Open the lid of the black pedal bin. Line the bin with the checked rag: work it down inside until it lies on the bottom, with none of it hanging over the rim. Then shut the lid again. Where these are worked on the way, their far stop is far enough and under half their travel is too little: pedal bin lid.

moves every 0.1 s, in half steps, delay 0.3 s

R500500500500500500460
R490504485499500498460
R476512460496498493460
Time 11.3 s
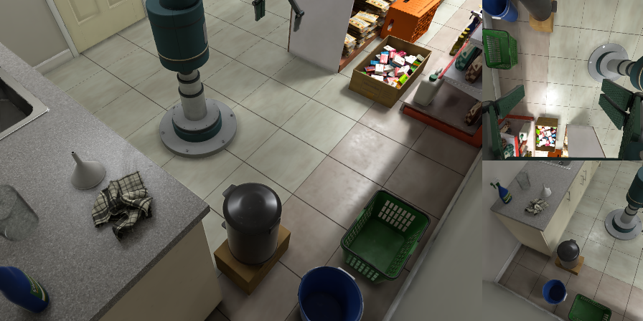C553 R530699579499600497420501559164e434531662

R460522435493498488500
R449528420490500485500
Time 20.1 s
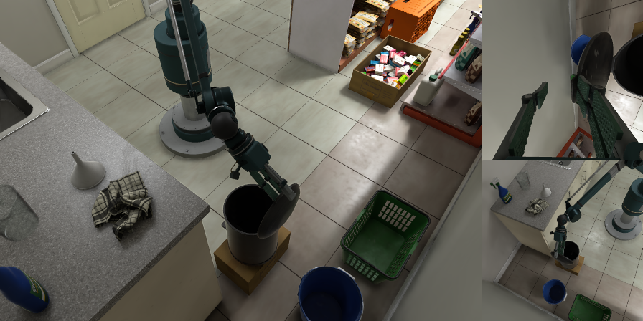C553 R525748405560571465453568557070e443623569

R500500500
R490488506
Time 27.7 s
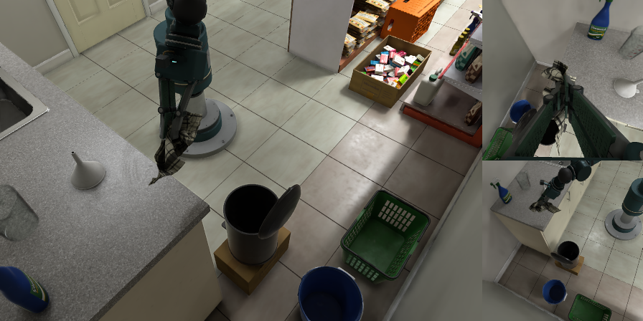C553 R452667405478580444409504541005e431592604

R582562543519510491500
R573572537520510489500
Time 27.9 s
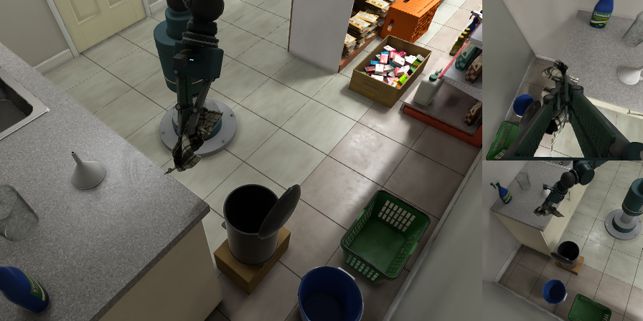C553 R460669409479583448410504544005e433592604

R565580534519510491500
R558590530519510491500
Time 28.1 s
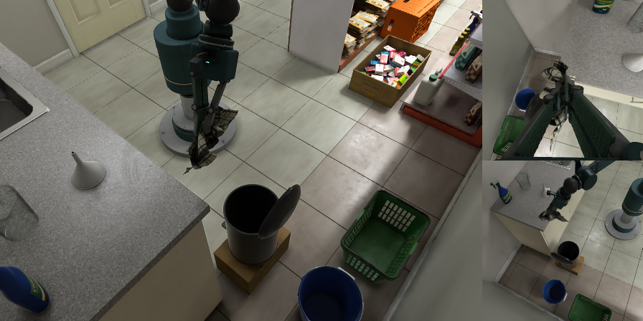C553 R469675415479586454412504547005e436593603

R552594529517510490500
R544600522517508490500
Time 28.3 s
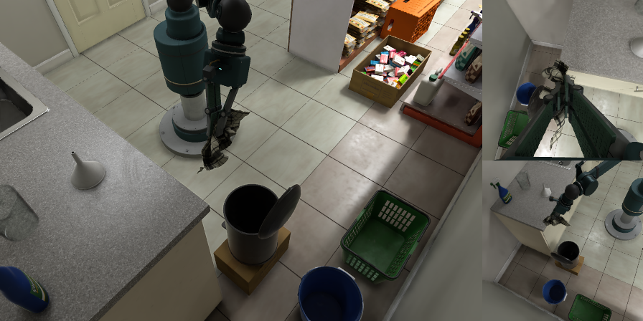C553 R479685419481590461414504551005e441596600

R540604521517508492500
R533606517514508494500
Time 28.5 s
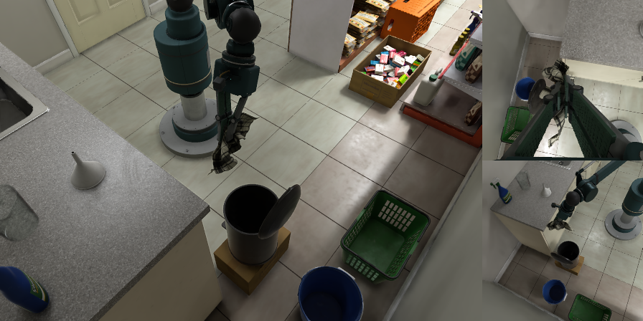C553 R484695423482593467416504554005e443598597

R527604514512506493500
R522606512512506493500
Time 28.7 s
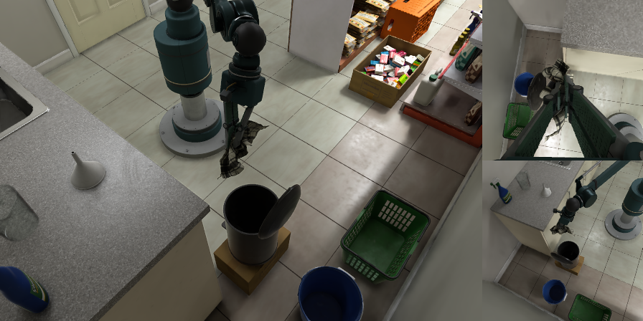C553 R487704424483594471417503556005e444600596

R518604509512506493500
R514606508512506495500
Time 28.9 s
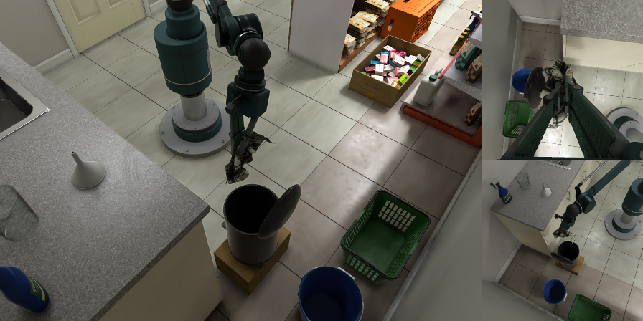C553 R492719427485596476419502559005e447605590

R511602507512506495500
R509588505509506496500
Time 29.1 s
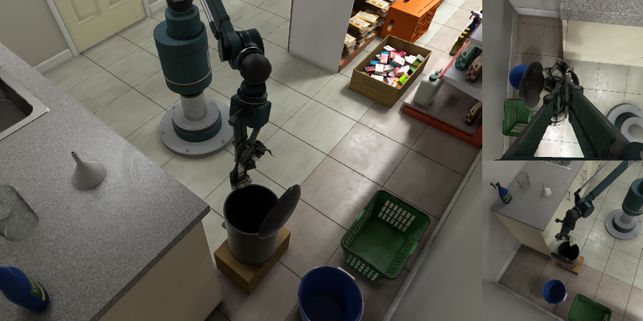C553 R493728428486597478420502560005e448606588

R505566504507504498500
R503534503
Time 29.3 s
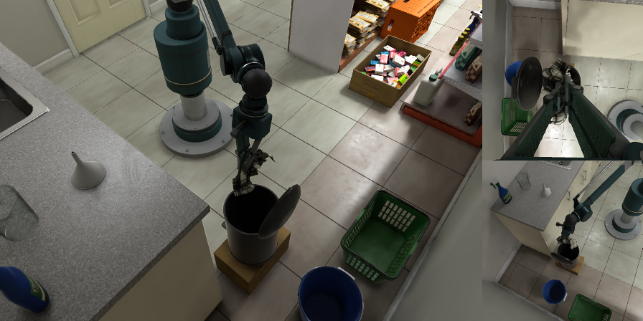C553 R495742429488598483421501562005e451613582

R502510501502502499500
R500498500
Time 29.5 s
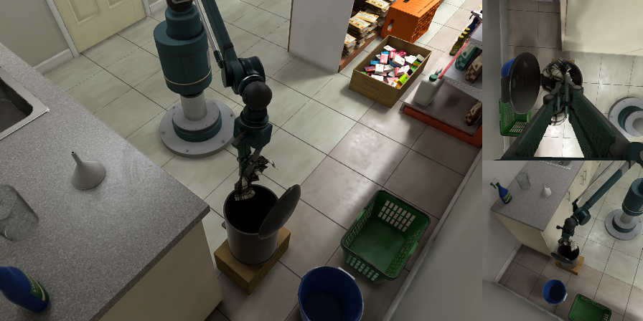C553 R496749429488598485422500563005e451615580

hold
hold
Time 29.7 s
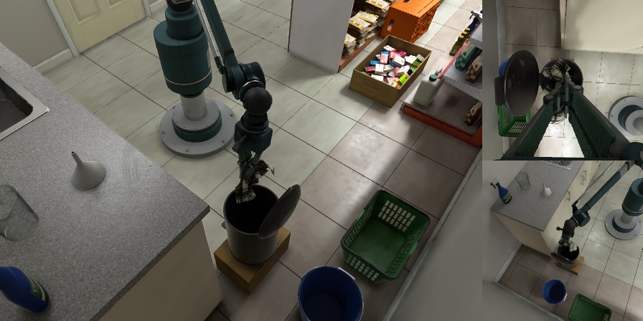C553 R496751429489598487422500563005e452617578

hold
hold
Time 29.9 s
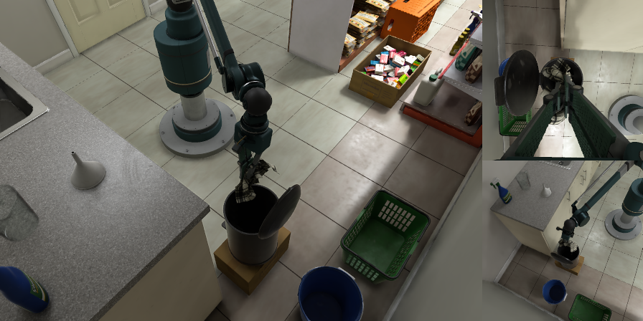C553 R496751429489599487422500563005e452617578

R500504500
R500530500
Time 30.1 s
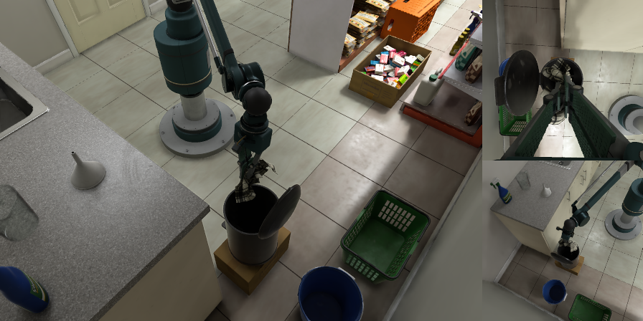C553 R496751429489599487422500563005e452617578

R501562498
R502588499
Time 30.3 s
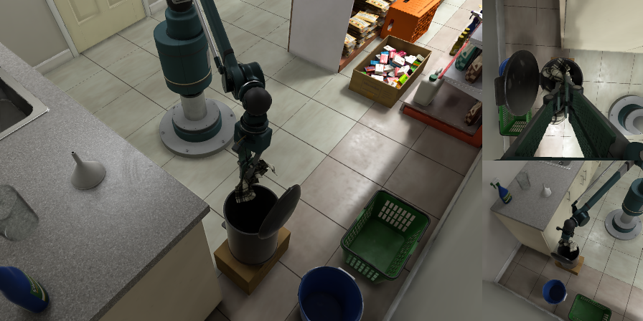C553 R496752429489599487422500563005e452617578

R502604499
R502610499
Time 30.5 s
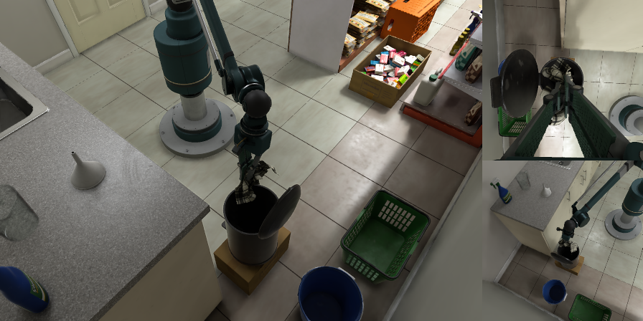C553 R496758429489598486422500563005e453620576

R502610501
R502608501
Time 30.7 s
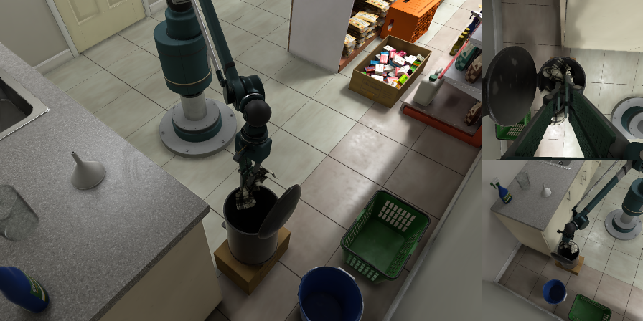C553 R496767429489598486422500563005e453622574

R501608498
R501608498502500501500
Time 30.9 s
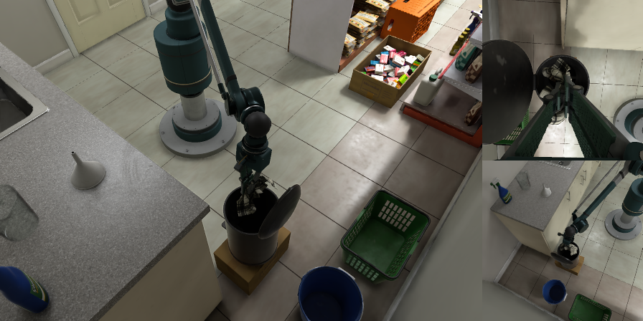C553 R496782429489598486422500563005e456630568

R502608499
R502608499
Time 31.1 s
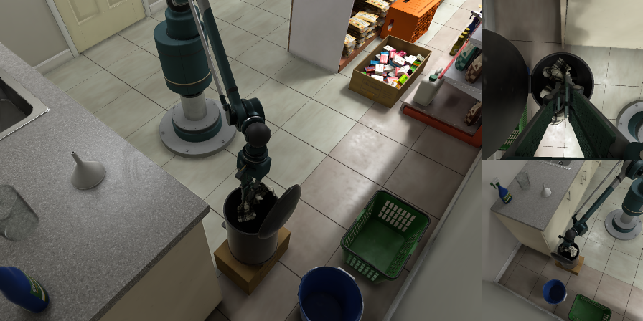C553 R496795429489598486422500563005e458636564

R500608500
R500608500501500498500
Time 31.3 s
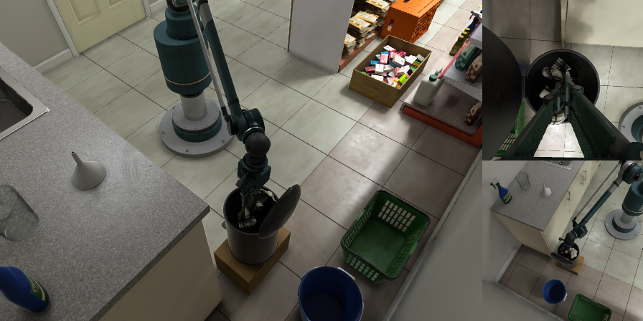C553 R497804429489598486422500563005e458640561

R502608499
R502608499
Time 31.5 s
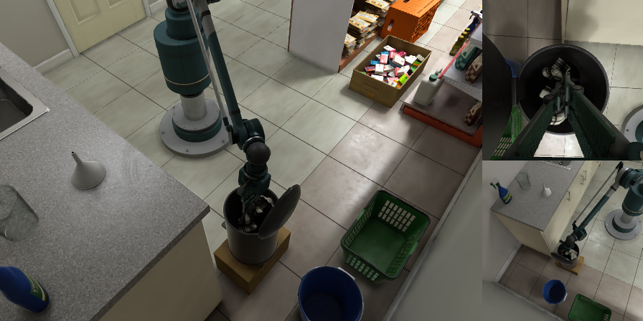C553 R497819428489598486422500563005e461651555

R502608501502500501500
R500608500
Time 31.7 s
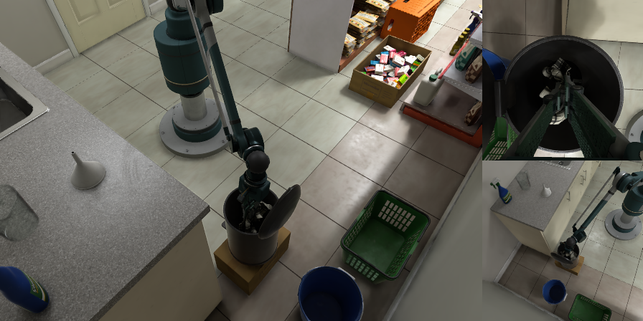C553 R497832428489598486422500562005e462660552

R501608498
R502596499
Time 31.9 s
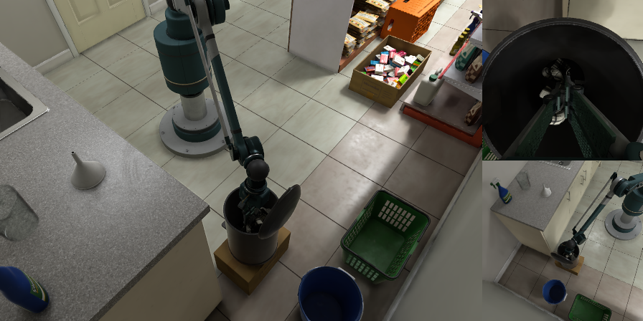C553 R497841428489598486422500562005e463664550

R502582501500500500540
R500570500500500500540
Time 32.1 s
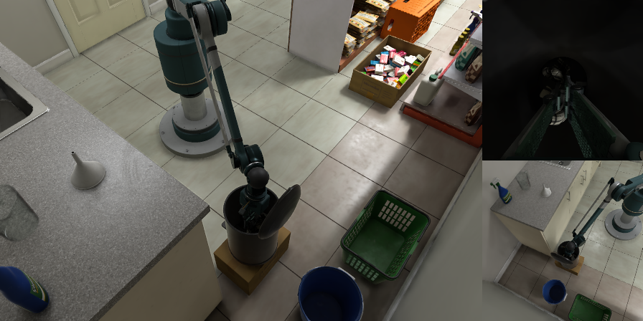C553 R497853428489598487421500562005e464674547

R501560498500502500540
R500534500500502500540
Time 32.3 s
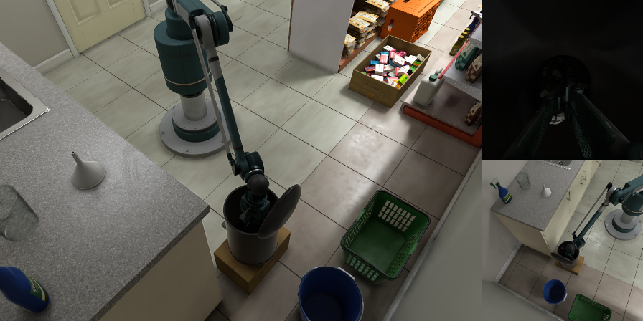C553 R497866428489598487421500562005e465686544

R500508500500500500540
R500498500500500500530
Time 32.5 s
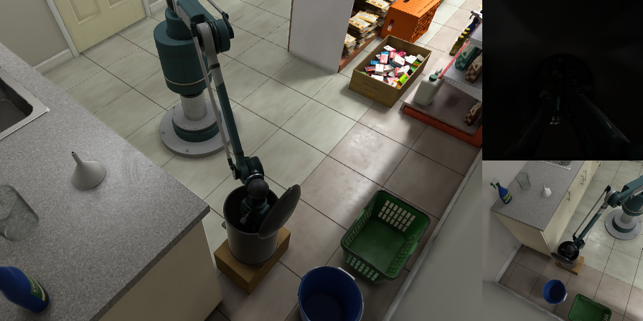C553 R497873428489598487422500562021e466693543

hold
hold
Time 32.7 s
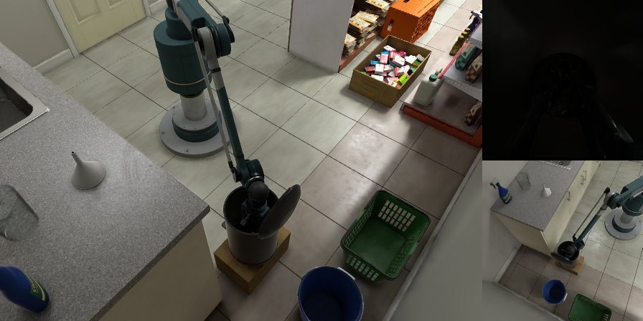C553 R497874428489598487422500562047e466694543

hold
hold
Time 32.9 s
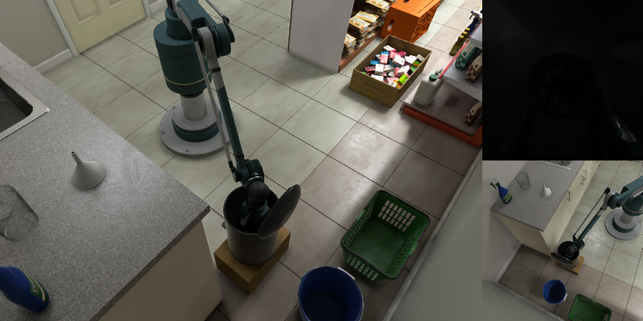C553 R497874428489598487422499562071e466694543

hold
hold
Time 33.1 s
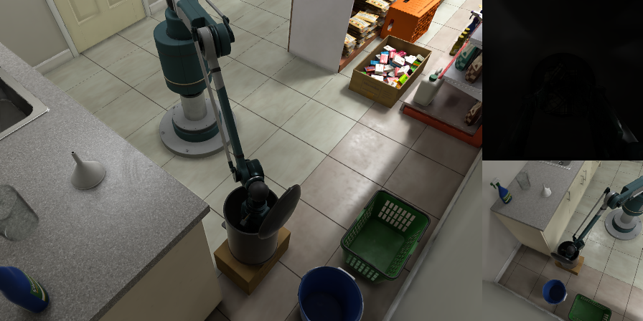C553 R497874428489598487422499562070e466694543

hold
R500470500499500496500
R500436500498500493500
R499408502496500491500
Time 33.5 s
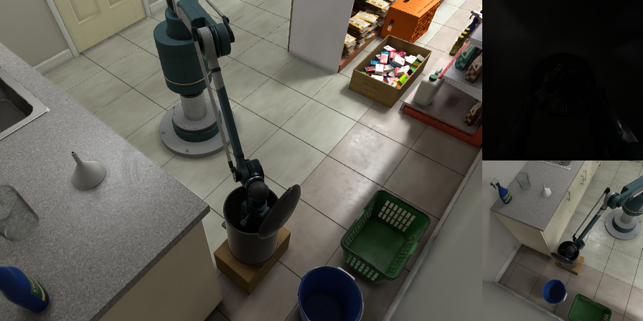C553 R497874428489598487422499562071e466694543

R500398500497500487500
R501388498495502486500
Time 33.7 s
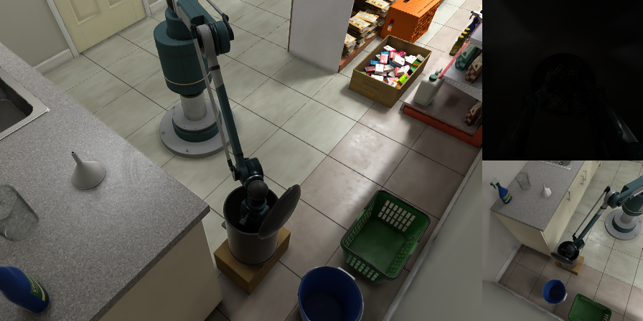C553 R497867428491599486422502562070e465687544

R502390499495502486500
R502388499495500486500
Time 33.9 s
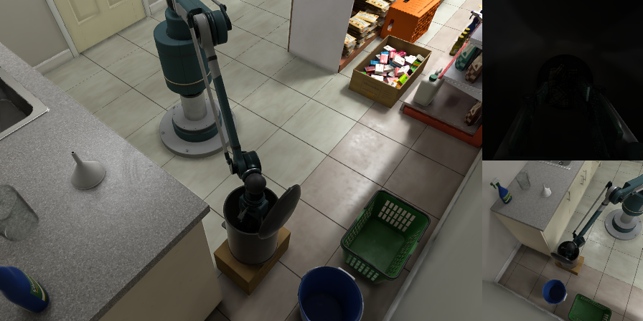C553 R497858428494599485422505562071e464681544

R501390496496500484500
R504390495496502484500
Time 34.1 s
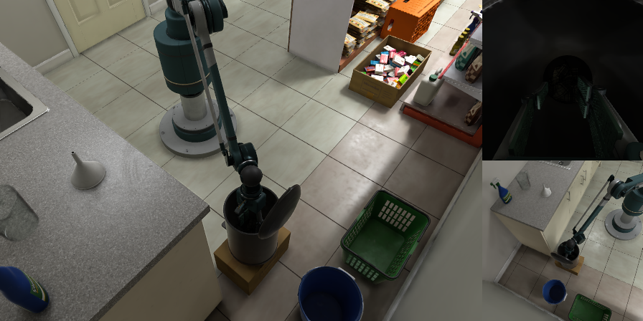C553 R498843428500598483423511563071e459665549

R504390495496502484500
R505388495495500482500
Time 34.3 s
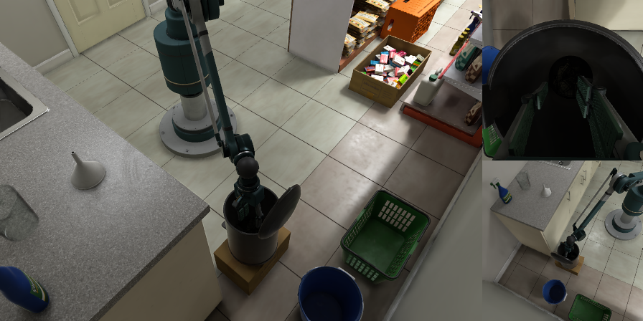C553 R498834428504598482423515562070e458660550

R505388495495500482500
R504390493493500481500
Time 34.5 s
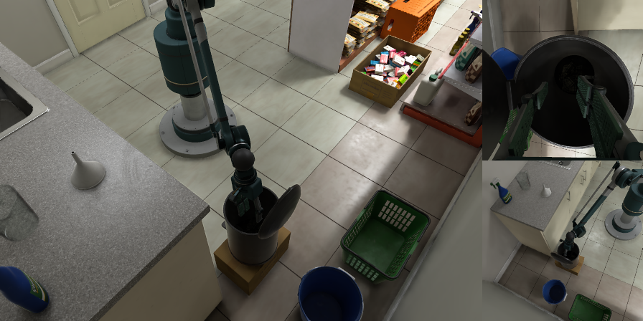C553 R498818427511597480425521563070e453646556

R505390491493502479500
R507388489493502479500
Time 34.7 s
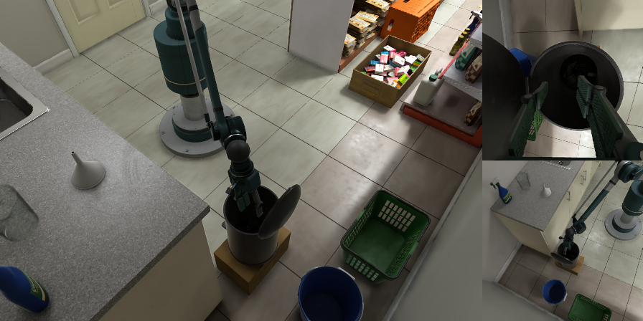C553 R499806427517596478427527562071e450637560

R511390489493500479500
R511390489492500477500
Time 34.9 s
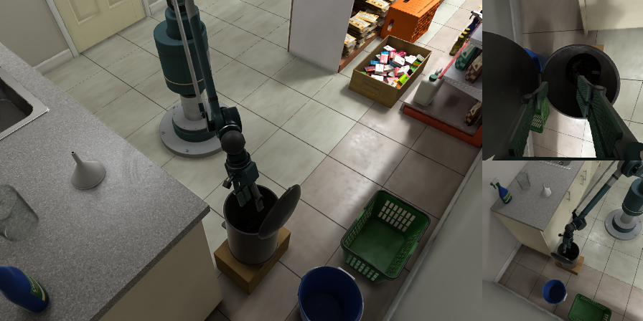C553 R499794426524594476429534562070e446630565

R512392485492502475500
R520392481490502475500
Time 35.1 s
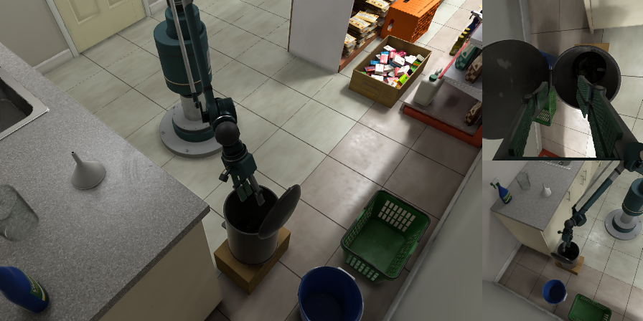C553 R500784425528593475431538562071e445627567

R530396475491502473500
R543406464490502470500
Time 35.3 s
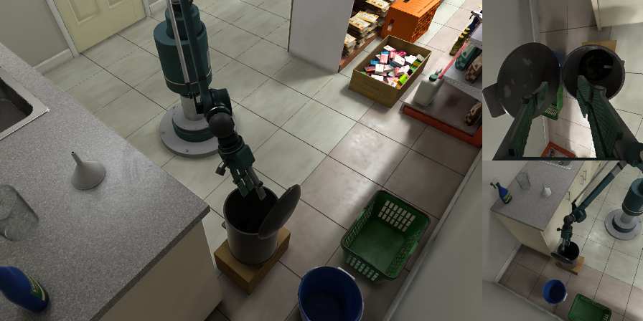C553 R501769423537588472436546561071e440618573

R554424455488502468500
R558458454489502472500
